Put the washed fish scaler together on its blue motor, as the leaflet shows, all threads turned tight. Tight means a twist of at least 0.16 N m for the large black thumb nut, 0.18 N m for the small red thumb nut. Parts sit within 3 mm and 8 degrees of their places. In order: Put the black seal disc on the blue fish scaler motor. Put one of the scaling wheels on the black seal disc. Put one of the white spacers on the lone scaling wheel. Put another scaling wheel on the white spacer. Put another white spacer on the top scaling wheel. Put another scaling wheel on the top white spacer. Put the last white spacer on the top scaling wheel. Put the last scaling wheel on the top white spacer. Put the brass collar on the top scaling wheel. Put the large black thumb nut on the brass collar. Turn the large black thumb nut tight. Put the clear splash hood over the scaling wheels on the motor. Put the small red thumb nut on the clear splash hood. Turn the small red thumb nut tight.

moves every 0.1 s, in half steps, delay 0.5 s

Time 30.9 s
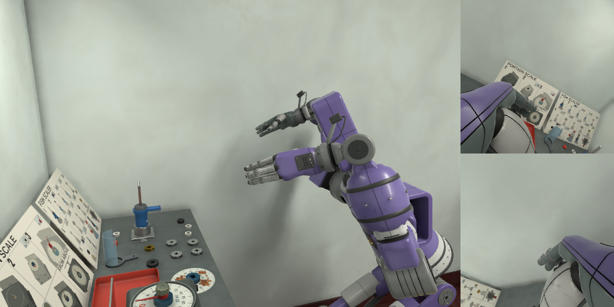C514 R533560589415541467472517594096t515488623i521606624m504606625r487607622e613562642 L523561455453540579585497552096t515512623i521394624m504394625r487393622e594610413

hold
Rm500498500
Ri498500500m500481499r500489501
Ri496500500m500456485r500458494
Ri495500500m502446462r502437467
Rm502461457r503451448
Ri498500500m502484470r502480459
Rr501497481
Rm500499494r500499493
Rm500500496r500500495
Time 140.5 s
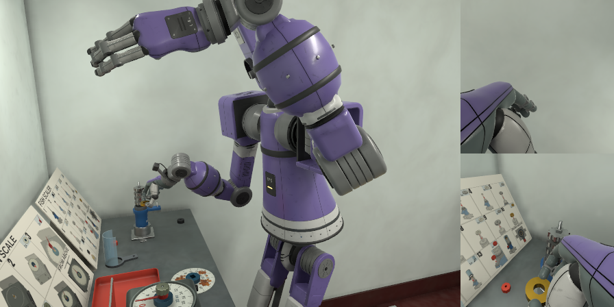C514 R418617544457587476450500587017t517524607i517568608m507544563r490543556e501619571 L458496395431540560564497576096t515512623i521394624m504394625r487393622e548540388

R473526560
R486526533502498501500
R495518511
hold
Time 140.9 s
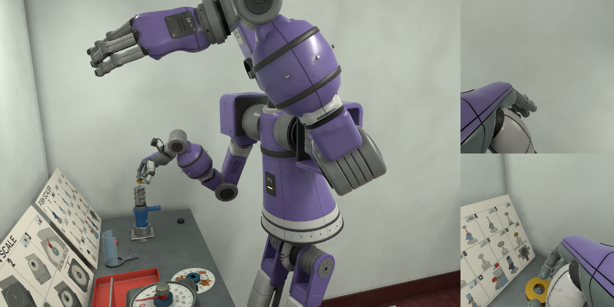C514 R412602558461587470439501579018t517524607i517568608m506545563r490543556e493614578 L458496395431540560565497576096t515512623i521394624m504394625r487393622e548540388

hold
hold
R500502500499500502500
R500504500497500501500
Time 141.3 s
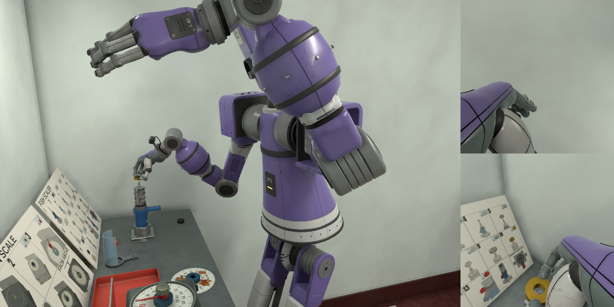C514 R407607569463587468436501576018t517524607i517568608m506545563r490543556e497614582 L458496395431540560565497576096t515512623i521394624m504394625r487393622e548540388

R500506500497500501500
R500510500
R500512500
R502512501
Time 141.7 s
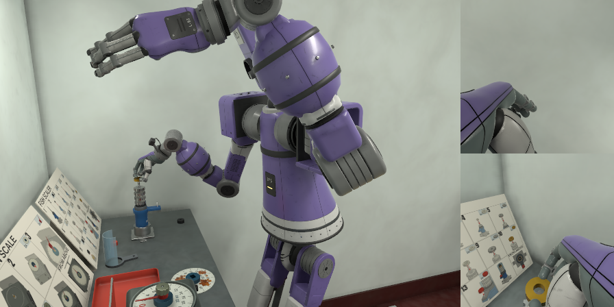C514 R407607569462587468436500577018t517524607i517568608m506545563r490543556e497614581 L458496395431540560564497576096t515512623i521394624m504394625r487393622e548540388

R500512500
R500510500
R500510500
R500512500
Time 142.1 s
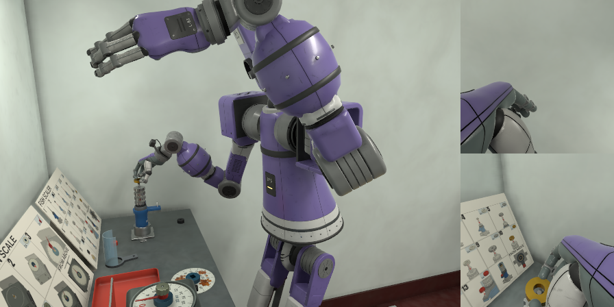C514 R407609569462586467436501577018t517524607i517568608m506545563r490543556e499615581 L458496395431540560564497576096t515512623i521394624m504394625r487393622e548540388

R500512500
R500510500e509500504
R500510500e506500505
R500506500
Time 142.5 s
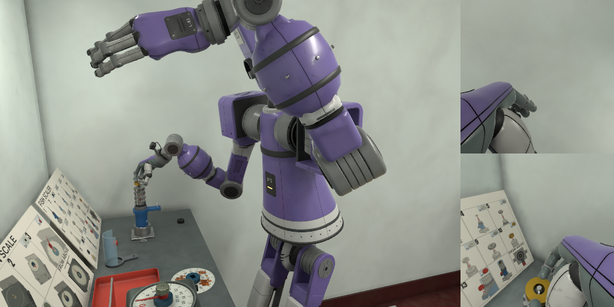C514 R407612569462586467436501577018t517524607i517568608m506545563r490543556e500616580 L458496395431540560564497576096t515512623i521394624m504394625r487393622e548540388

hold
hold
hold
hold
